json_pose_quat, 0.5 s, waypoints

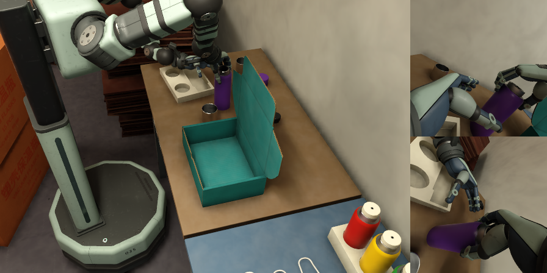R 481 -165 882, 23 -20 -95, 71 71 2, 54, tips 13 4 105, 18 70 105, 4 71 105, -10 68 102. L 480 -93 855, 6 -100 -8, -100 -6 -1, 81, tips 13 10 103, 18 -89 104, 3 -90 105, -11 -90 102. Base. Camera -126 -1094 1673, 36 61 -71, 87 -50 1
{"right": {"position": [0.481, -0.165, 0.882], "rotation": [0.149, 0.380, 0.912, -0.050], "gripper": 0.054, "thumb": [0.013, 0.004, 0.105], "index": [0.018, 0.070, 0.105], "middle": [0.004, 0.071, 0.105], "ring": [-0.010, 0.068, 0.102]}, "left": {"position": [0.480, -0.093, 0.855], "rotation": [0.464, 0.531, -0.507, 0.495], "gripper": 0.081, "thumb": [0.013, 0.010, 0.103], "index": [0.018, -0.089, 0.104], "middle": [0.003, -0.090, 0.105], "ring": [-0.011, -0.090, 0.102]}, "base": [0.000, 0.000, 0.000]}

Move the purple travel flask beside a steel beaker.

{"right": {"position": [0.481, -0.165, 0.880], "rotation": [0.149, 0.379, 0.912, -0.051], "gripper": 0.057, "thumb": [0.013, 0.003, 0.105], "index": [0.018, 0.072, 0.106], "middle": [0.003, 0.073, 0.105], "ring": [-0.010, 0.069, 0.102]}, "left": {"position": [0.479, -0.092, 0.856], "rotation": [0.464, 0.531, -0.508, 0.495], "middle": [0.003, -0.089, 0.105]}}
